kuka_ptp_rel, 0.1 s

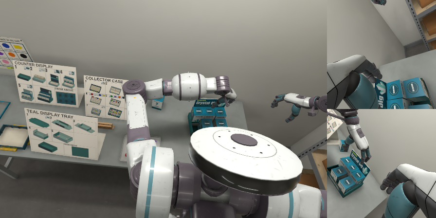R joints 124 96 -105 119 97 -63 -7, 502 -475 414, 0 1 -100, 87 50 0, 84, tips 22 6 153, 29 110 155, 6 110 155. L joints 85 18 -80 105 57 -71 23, 606 -186 297, 12 13 -98, -49 87 5, 99, tips 22 2 153, 30 -118 155, 6 -118 154. Torso joints 559. Base. Camera -183 210 1269, 58 -3 -81, 8 -99 9

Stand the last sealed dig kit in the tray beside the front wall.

R: GRIP(84.2)
L: PTP_REL {A1 -0.22, A2 1.04, A3 0.15, A4 0.90, A5 -2.35, A6 -2.36, A7 5.17}
L: GRIP(98.9)
